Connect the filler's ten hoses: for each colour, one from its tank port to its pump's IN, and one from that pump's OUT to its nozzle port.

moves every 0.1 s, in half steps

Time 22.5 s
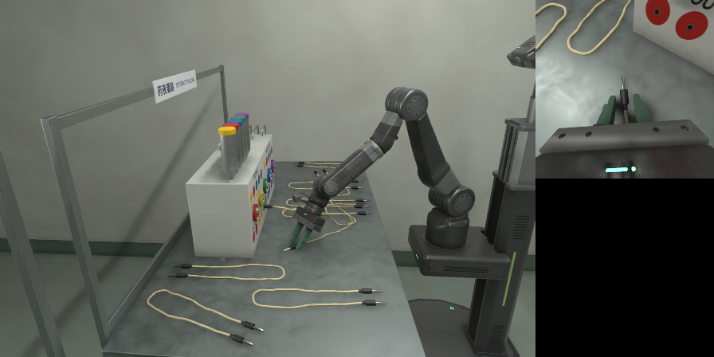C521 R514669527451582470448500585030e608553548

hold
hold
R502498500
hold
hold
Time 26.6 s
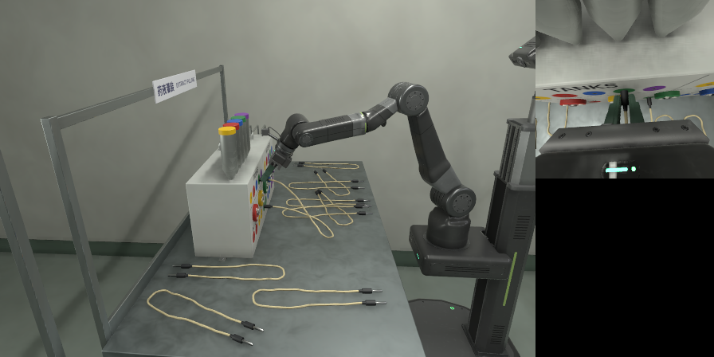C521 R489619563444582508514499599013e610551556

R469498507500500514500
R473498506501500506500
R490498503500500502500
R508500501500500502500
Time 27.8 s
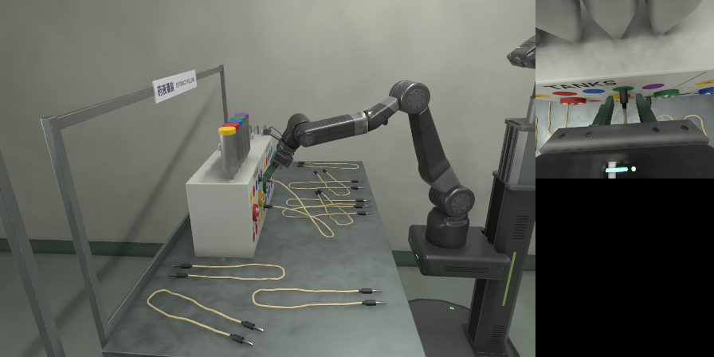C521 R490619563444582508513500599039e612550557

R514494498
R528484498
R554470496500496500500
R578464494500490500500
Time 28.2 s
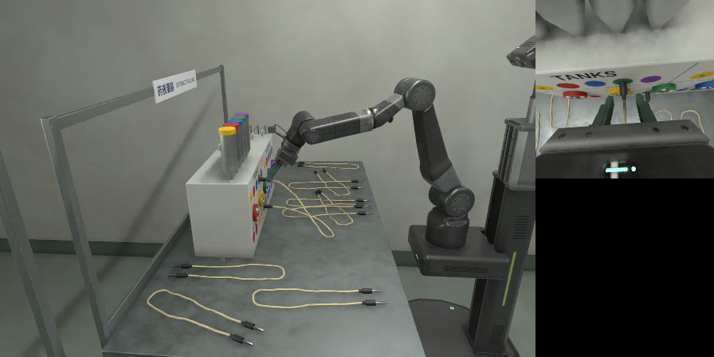C521 R496616563444582507512500599039e619546557

R591472498500474498500
R594488504501458494500
R585506511500446490500
R573518515500440490500
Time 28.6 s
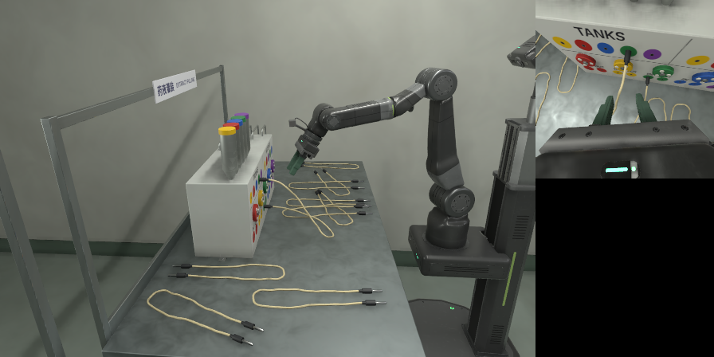C521 R515613563447584491483500599039e636540561

R565524516502436490500
R563526515504436489500
R563526515505436491500
R563526517505436491500
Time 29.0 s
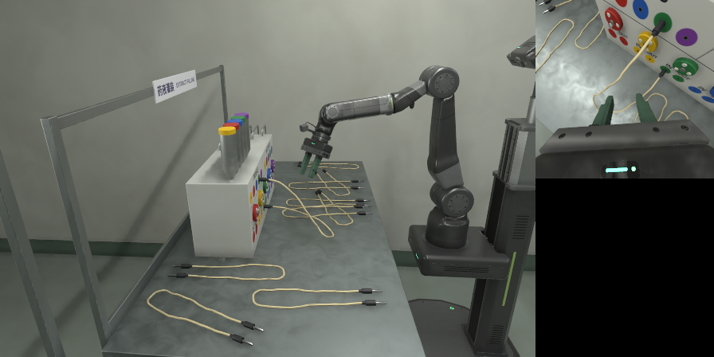C521 R529619567462588471439500579039e639540565

R563524517507436493500
R563526515507436495500
R565526516509436495500
R565526516509438495500
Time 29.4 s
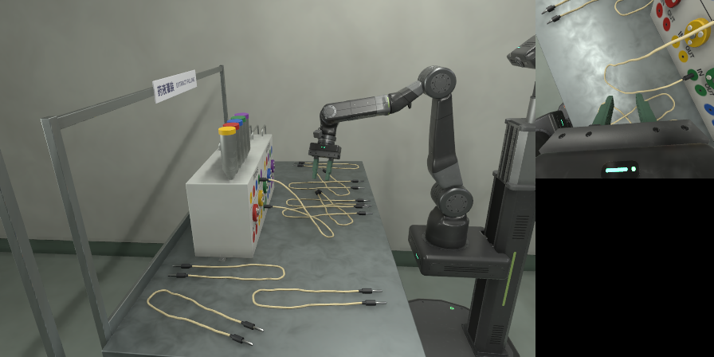C521 R542624570480591463412500547039e638540567

R563526515510438497500
R563526515510436497500
R565526516510436498500
R563526517508438501500
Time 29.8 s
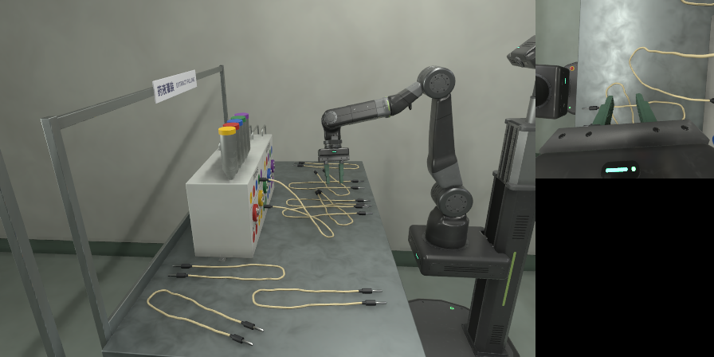C521 R556630573500593465400500500039e638540568

R565524516508438501500
R563524517510436502500
R563526517509436505500
R563528515509436505500
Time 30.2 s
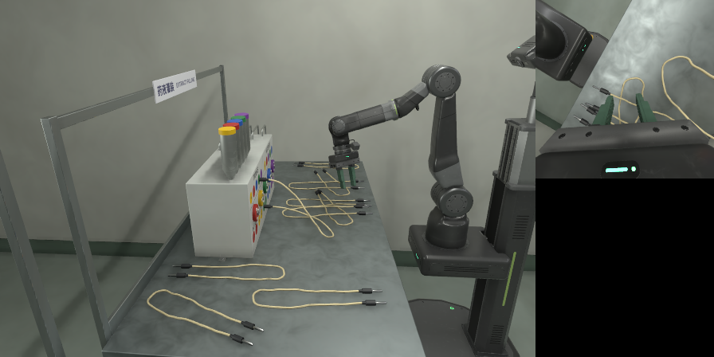C521 R571637577514596476415500448039e642539567

R563532517507438505500
R559540515507440505500
R546556511505454505500
R531566507503468504500
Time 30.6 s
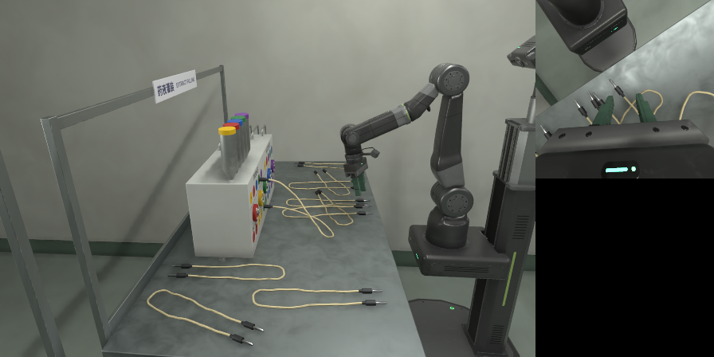C521 R584647581518598488445500417039e647538566

R517554505502484502500
R504536501
R500518500500500500500
hold
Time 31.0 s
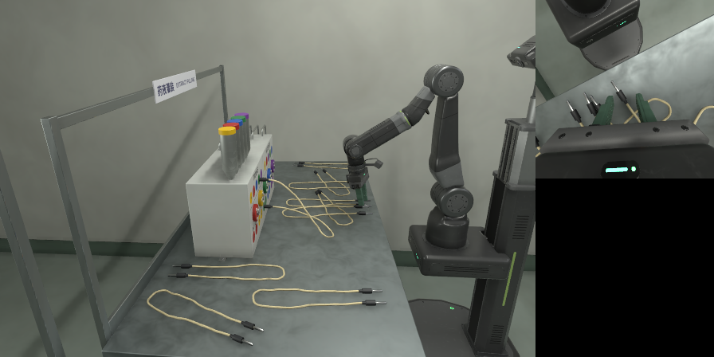C521 R586656581518598490451500413039e643539566

hold
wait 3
R500500498
hold
hold
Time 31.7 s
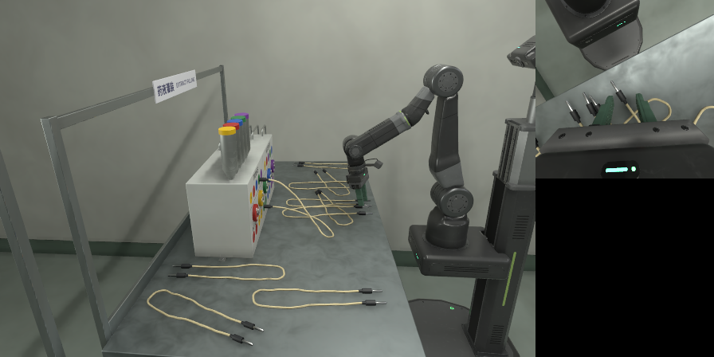C521 R586656581518598490451500413039e643539566

hold
R500488500500500502491
R500472498503504504500
R495460493503520504500
R486454488503536504500
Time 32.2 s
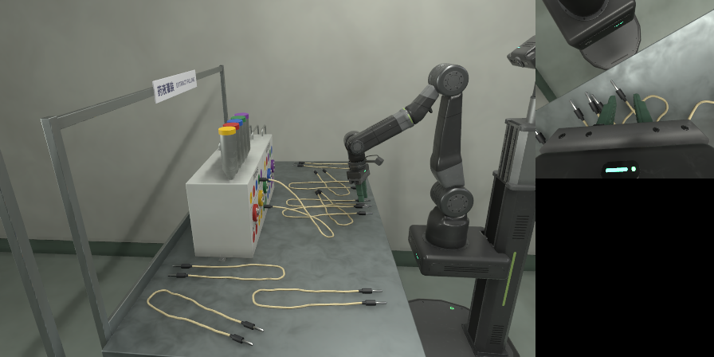C521 R585650580516598490445500416030e647538565

R479458483502548502500
R477464479502556502500
R475468480502560502500
R475468480500562502500
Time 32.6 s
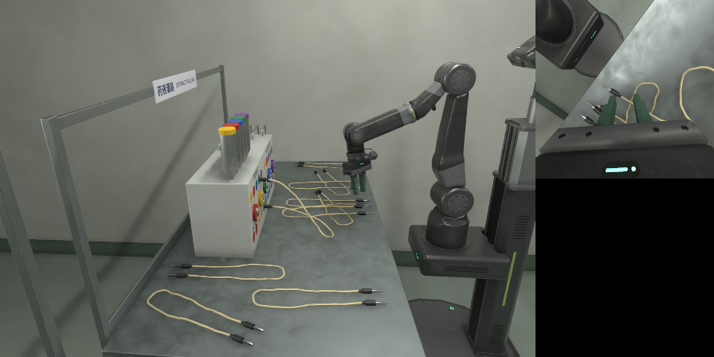C521 R581643577510599487419501441030e652537565

R477468479500562502500
R477470481502560502500
R475470480502560500500
R475468480502562500500
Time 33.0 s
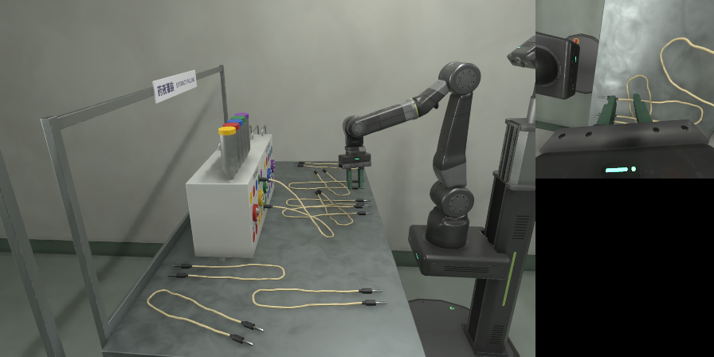C521 R574635572502599485401500490030e655537564

R475470480502562502500
R477470479502560502500
R475470482502560500500
R475470482502562498500
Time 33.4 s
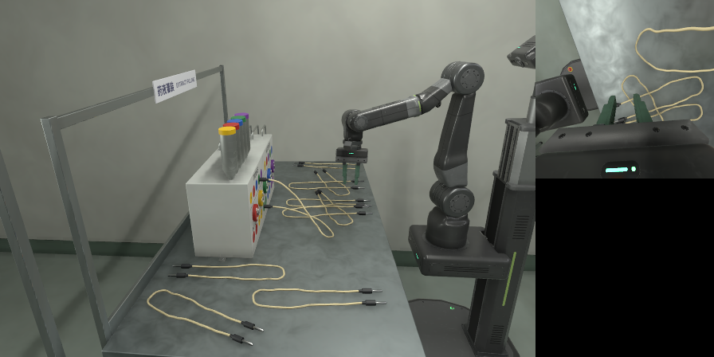C521 R569628567495599488407500536030e657537564

R475470480502562500500
R477470479502560500500
R477468479500560500500
R475470482500562500500
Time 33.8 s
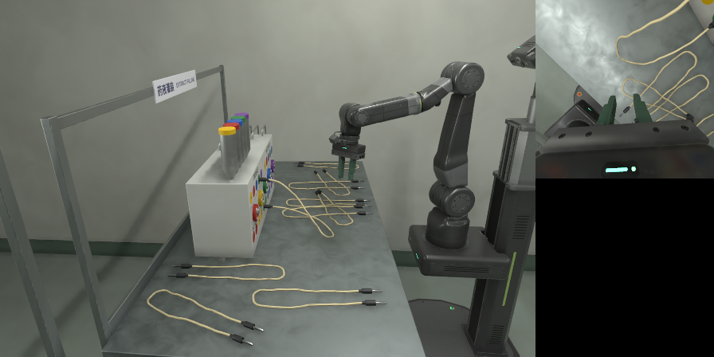C521 R563621563491599492433500574030e657537563

R477470481502562498500
R477470479502560498500
R475470480500560498500
R477470481500560498500
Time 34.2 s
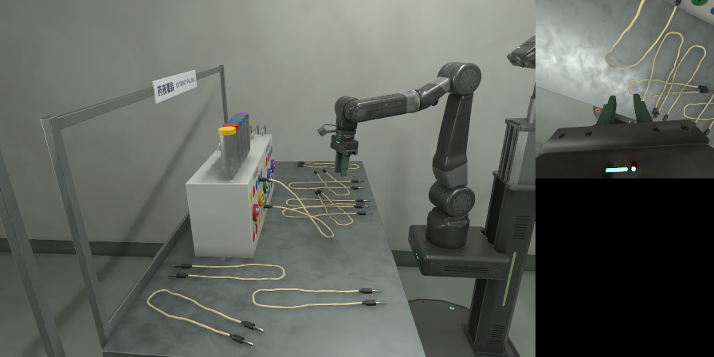C521 R557615558491600498474500597030e653537562

R479472483500556500500
R481476485500546500500
R488484490500532498500
R493490495500520500500
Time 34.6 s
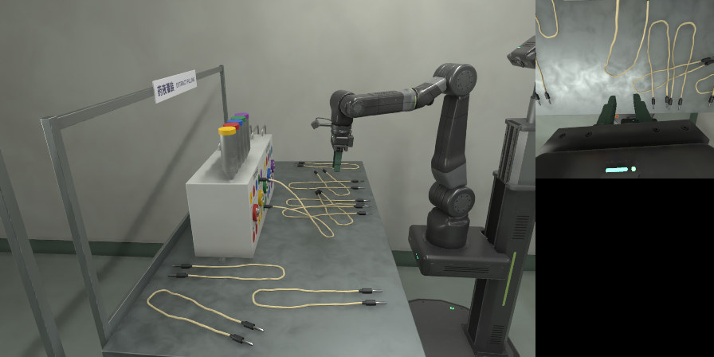C521 R553610555492600501509500600030e649538561

R498496498500510500500
R500498500
hold
hold
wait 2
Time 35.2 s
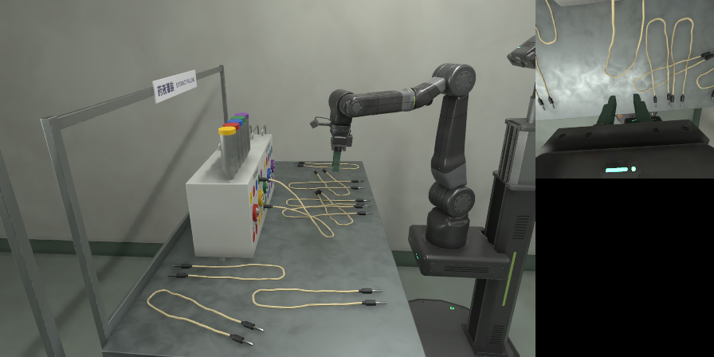C521 R553609555492600502513499599030e649538561

B500503500
B500512501
B500526501
B500539501
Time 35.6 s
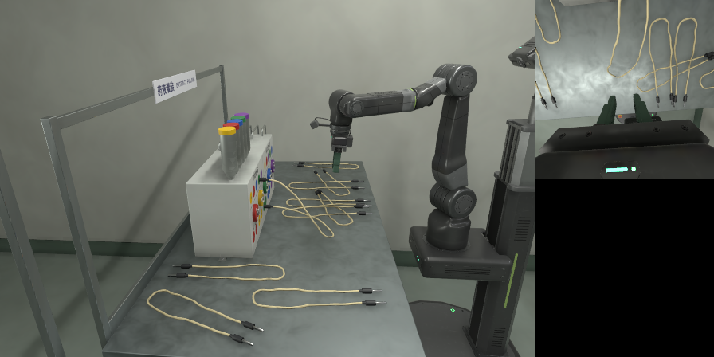C521 R552609550492600501513500599030e648538555

B499549502
B499555503
B499559503
B500560503
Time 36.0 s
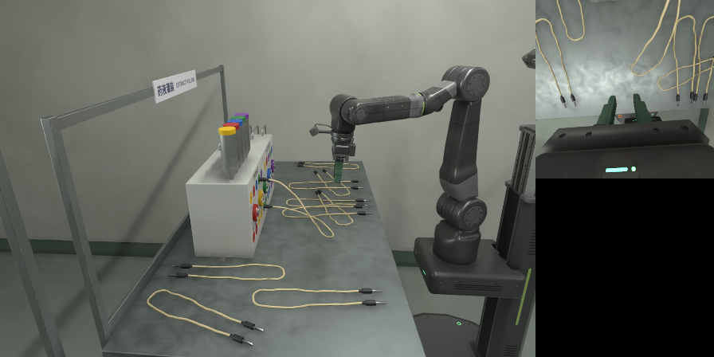C521 R549609525492600501512500599030e645538531

B500557502
B499551502
B499542502
B500532502
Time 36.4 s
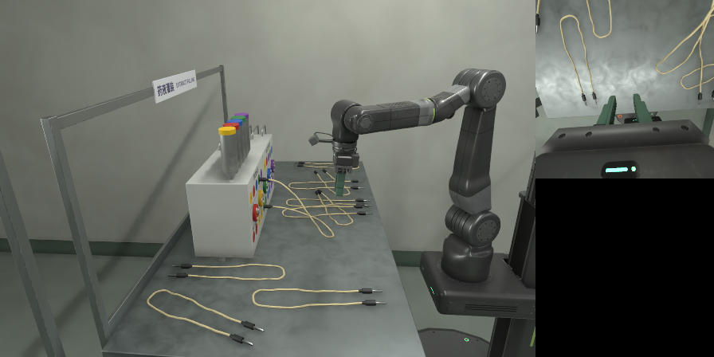C521 R546609500492600502512499599030e642538508

B500519501
hold
hold
hold
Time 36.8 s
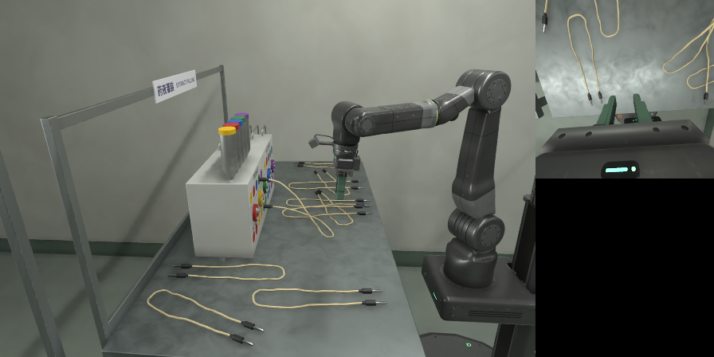C521 R545609496492600501512499599030e641538504

hold
hold
hold
hold
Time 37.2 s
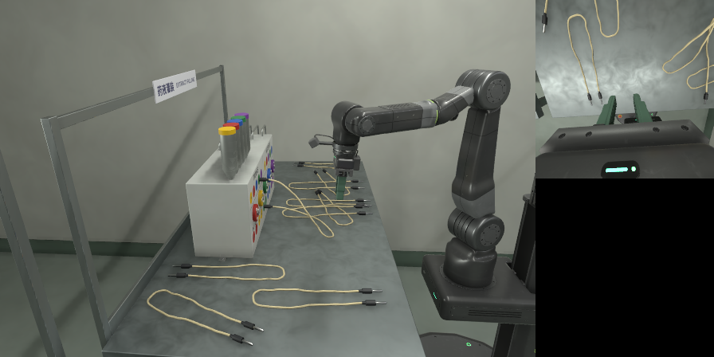C521 R545609496492600501512499599030e641538504

R505502507500506500500
R508504515500514500500
R514510528500528502500
R520514542500542502500
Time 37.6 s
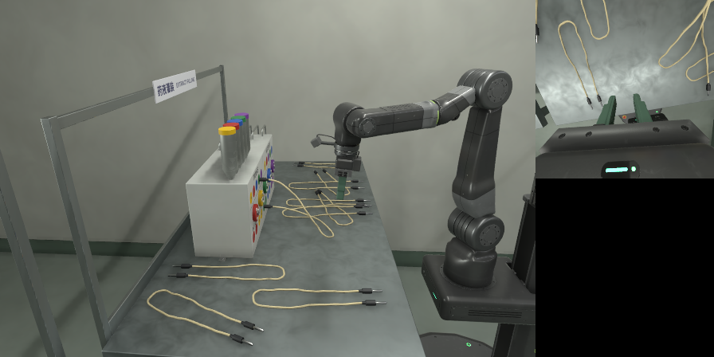C521 R547611499491600502523500597030e643538504

R523518553500550502500
R526522557500556502500
R528522559502560502500
R528522559502560502500
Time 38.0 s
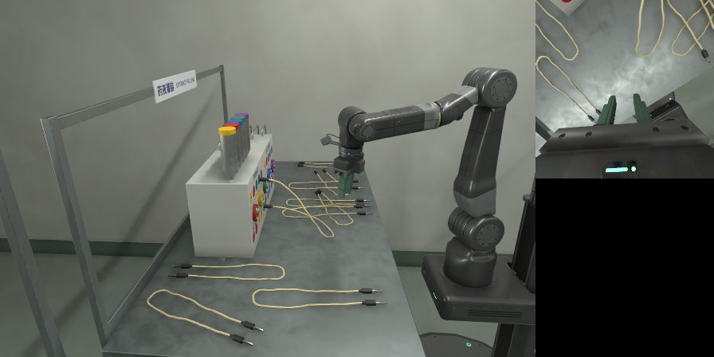C521 R553616513492599507566500575030e647537506

R528522559502558502500
R528522559502558502500
R528522559504560501500
R528522561504560501500
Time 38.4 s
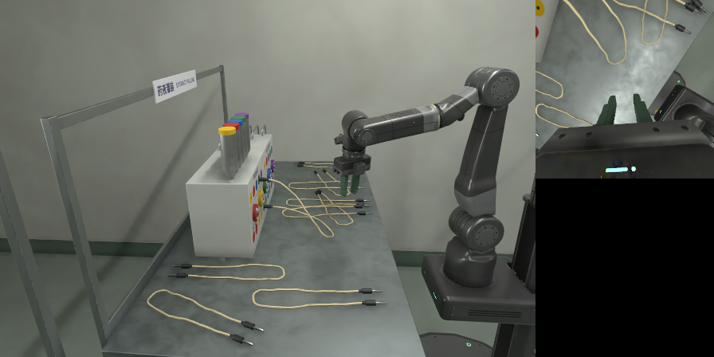C521 R559621526496599512592500538030e649537507

R526522559502558502500
R526522559502558502500
R528522559504560499500
R528522559504560499500
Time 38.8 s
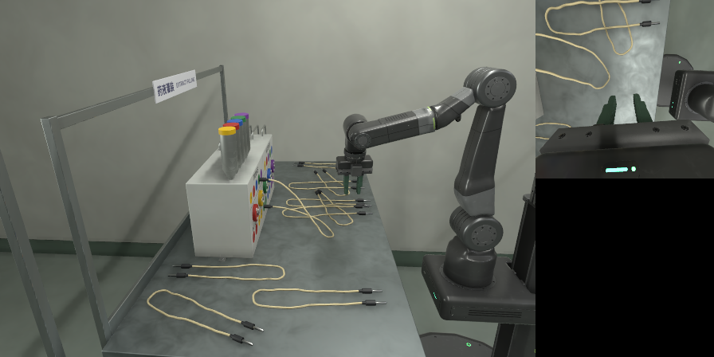C521 R565626540501599514600500493030e648537508

R526522559504558499500
R528520559502558500500
R528522559502560500500
R528522557504560497500
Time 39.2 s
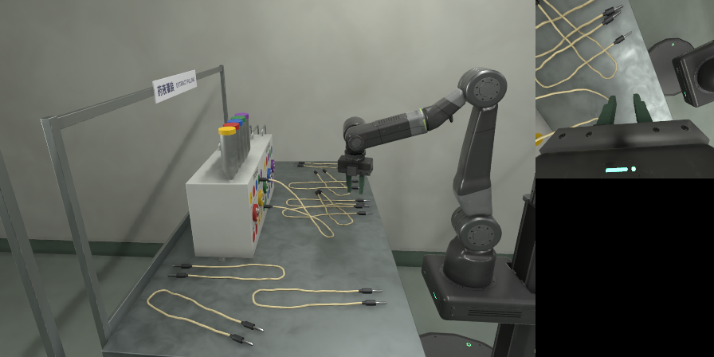C521 R571631553508599513586500449030e644537510

R528522557504558497500
R528522559504558499500
R528522559502558500500
R526522557502560498500
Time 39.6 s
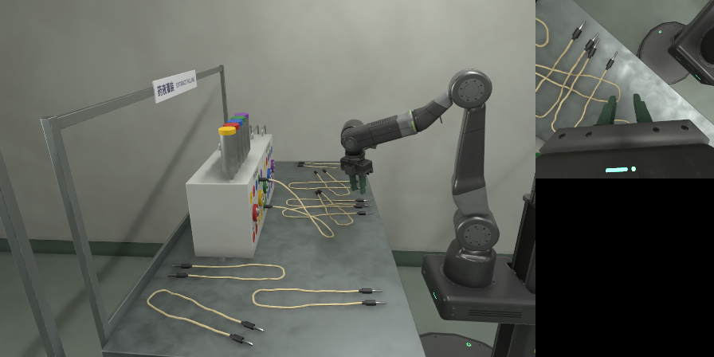C521 R577636566515598509555499416030e638538514

R526522557502560498500
R528524557502558498500
R528530557502556498500
R525540553502554498500
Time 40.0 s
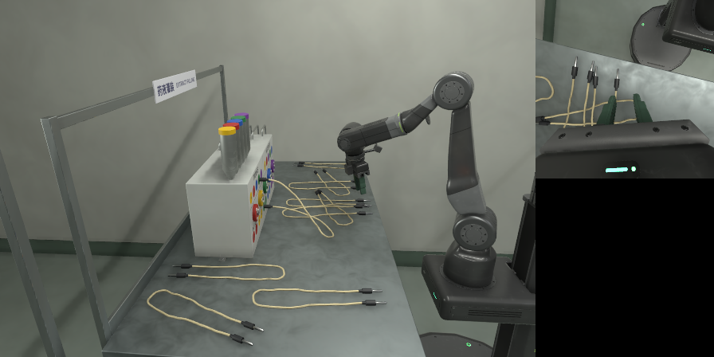C521 R583643579519598502513499401030e631540521

R519554540502542498500
R514560526502528498500
R508550513502514498500
R502532502
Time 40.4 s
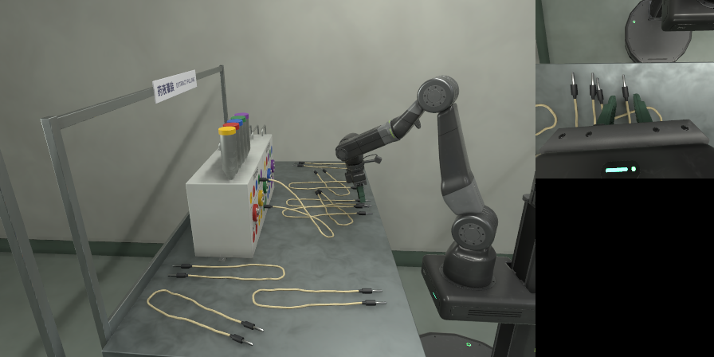C521 R585655584521598499494500400030e624544529

R500514498
R502504498
hold
hold
hold
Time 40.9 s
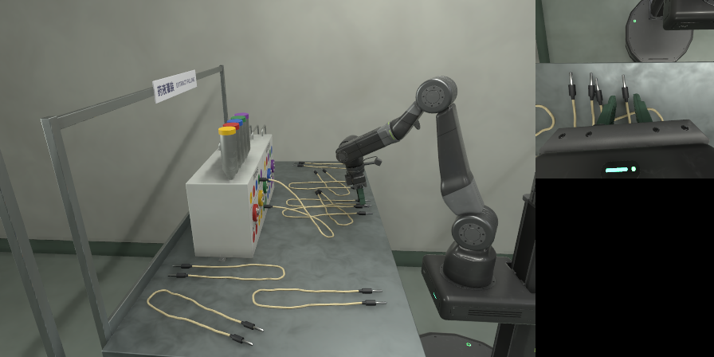C521 R585656584521598499494500400030e623544530

hold
R502504498499498492500
R502512500499496480500
R502522502499494466500
R502530502498494456500
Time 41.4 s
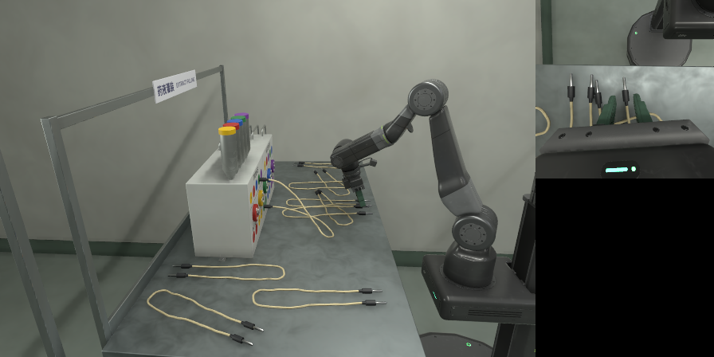C521 R585658584531595499496500400030e616548533

R502538500498494458500
R504540499500496468500
R504532499502498482500
R502524500
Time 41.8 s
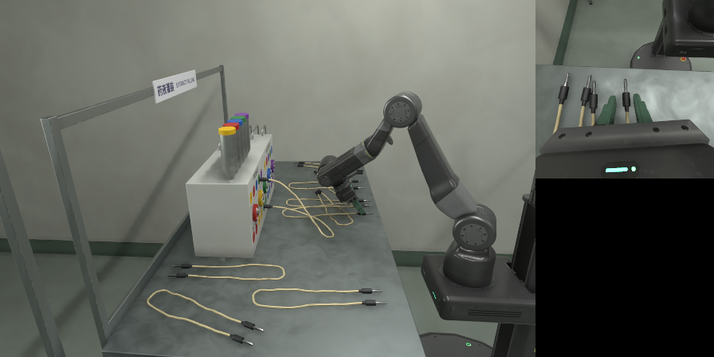C521 R586667585557582500500500400030e601556538

R502512498
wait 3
R502498500500500500470
hold
hold
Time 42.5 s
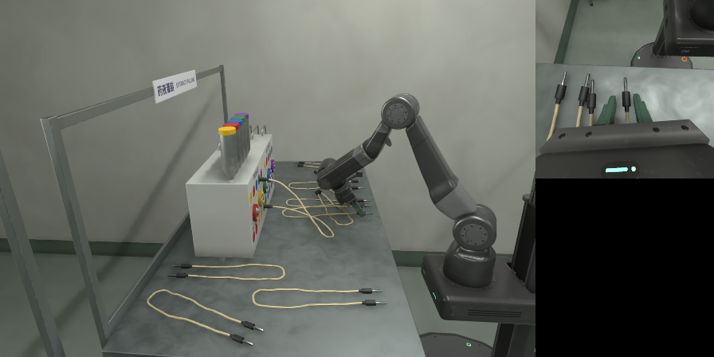C521 R586669585558582500500500400030e600557539

hold
hold
hold
R502492498500500502500
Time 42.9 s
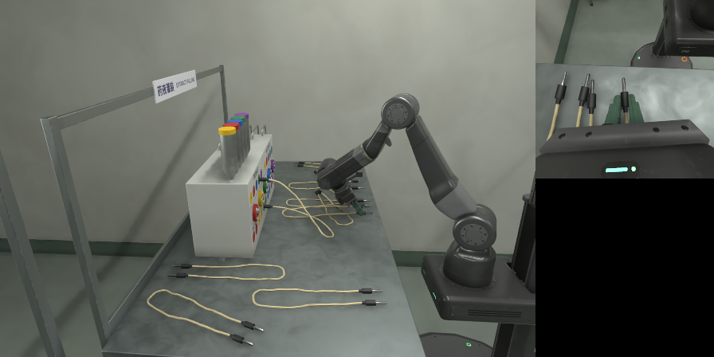C521 R586669585558582500500500400013e600557539

R502482498499500506500
R502462498500498512500
R500436500500498518500
R494420501499490520500
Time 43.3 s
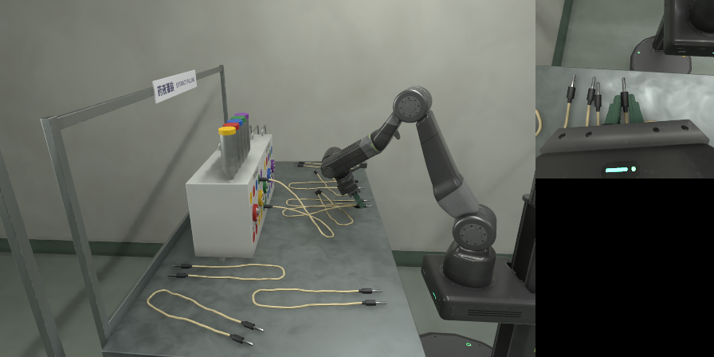C521 R586660585550586501501500400013e608552535

R485414506499474520500
R473430510498458514500
R465456513499446504500
R460478516502440498500
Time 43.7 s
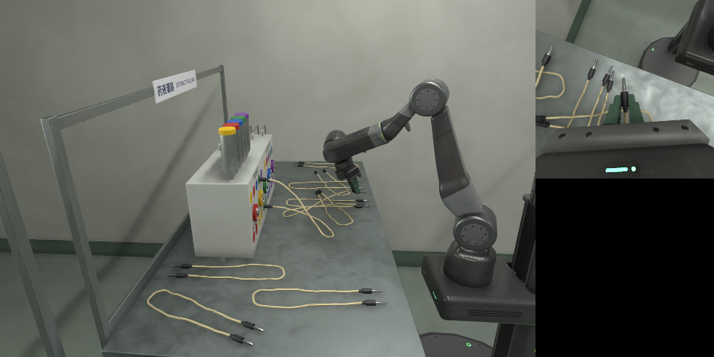C521 R579645588539591515536500407013e617546528

R458488516503440496500
R460490516503440496500
R460490516504440497500
R460490516504440497500
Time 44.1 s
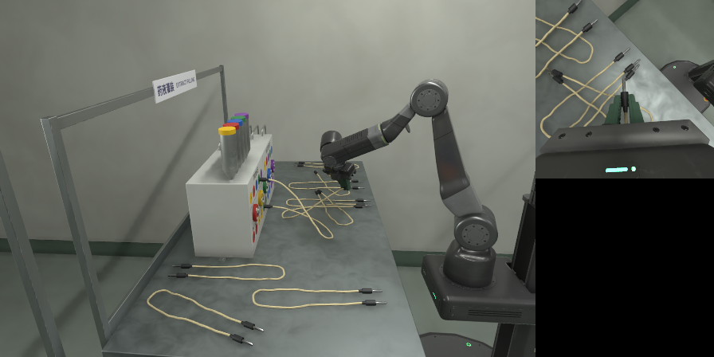C521 R569643591530589533574500433013e616546526

R462492515504438497500
R462492515504438497500
R460490516506440499500
R460494516506440499500
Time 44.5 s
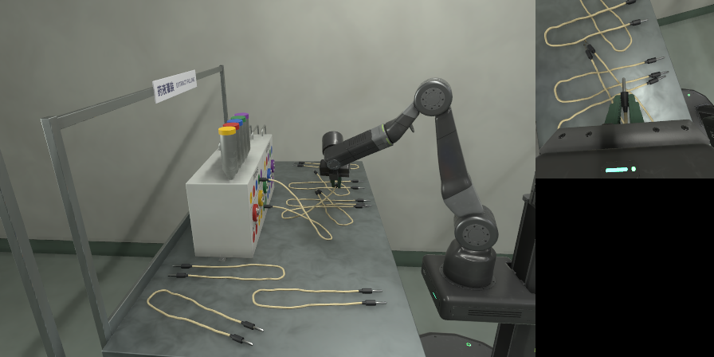C521 R561642595515588546595500469013e618545524

R460496516506440499500
R460498516504440499500
R460500516504440501500
R462502515504440503500
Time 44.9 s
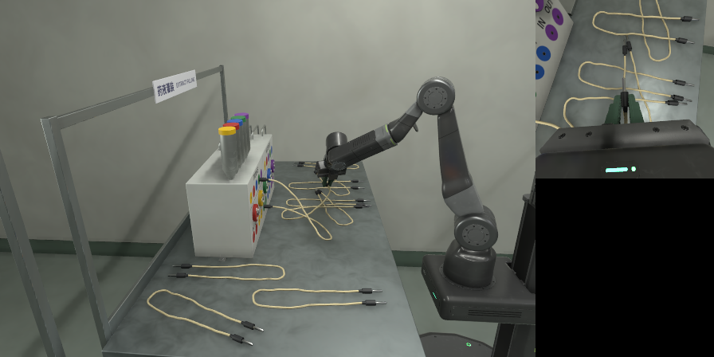C521 R551642599489585551598500521013e620544524

R462504515506438503500
R459506514506438503500
R461506513504440501500
R463506513504444501500
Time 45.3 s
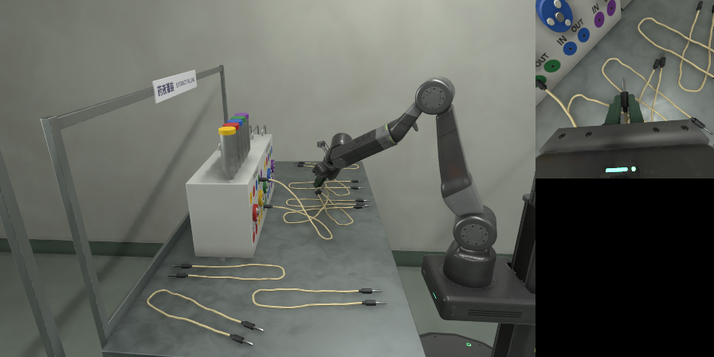C521 R543643602468583545581500558013e621544526

R467506512503448504500
R469504512503450504500
R471502512502454502500
R469506510502454502500
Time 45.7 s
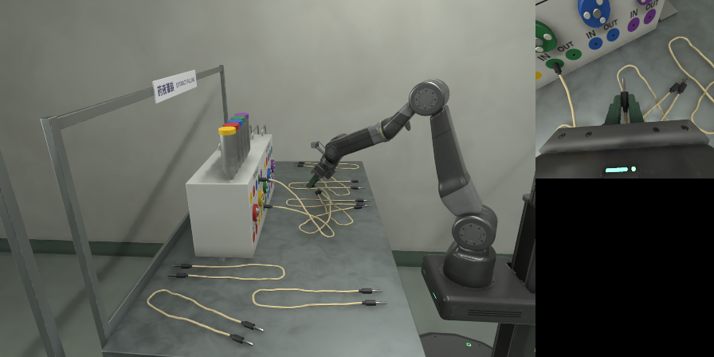C521 R535645605450581529551500586013e619546531

R461510511503450504500
R445518513501450504500
R425528514501454504500
R417538513501466504500
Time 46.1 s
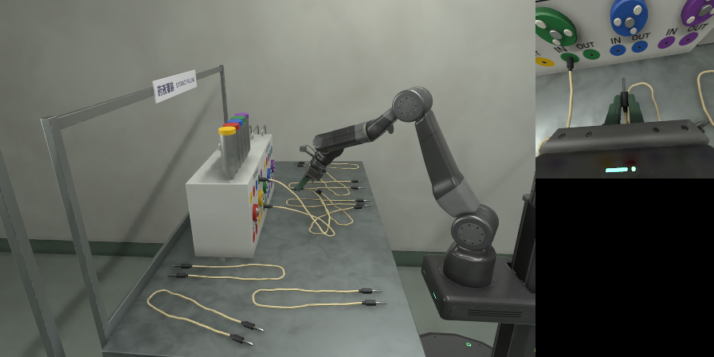C521 R520650609440580511518500598013e610553542

R419540513500484502500
R434534507502494502500
R458522502
R480508501
